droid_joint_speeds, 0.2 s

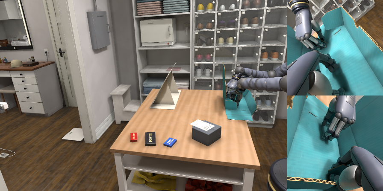R joints 41 27 -35 86 65 -68 -39, 598 -106 858, 16 7 -98, 39 91 13, 0, tips 13 40 123, 20 51 126, 5 52 123, -13 53 121, -27 54 109. L joints 83 31 -101 83 105 -40 -41, 570 42 858, 11 0 -99, -14 99 -2, 48, tips 14 -16 124, 23 -81 125, 7 -77 125, -10 -41 61, -22 -40 55. Torso joints 670. Base. Camera 725 1599 1523, 31 -88 -36, -95 -31 -7

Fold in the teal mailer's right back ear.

[-0.01, 0.01, 0.00, 0.03, 0.00, 0.00, 0.02, 1.00, 0.000, 0.000, 0.000, 0.000, 0.000, 0.000, 0.000, 0.000, 0.000, 0.000, 0.000, 0.000, 0.000, 0.000, 0.000, 0.09, 0.04, 0.00, 0.12, -0.05, -0.01, 0.16, 0.29, 0.004, 0.084, 0.010, -0.002, -0.078, 0.009, 0.000, -0.100, 0.010, 0.003, 0.007, 0.013, -0.002, 0.000, 0.011, 0.000, 0.000, 0.000, 0.00]
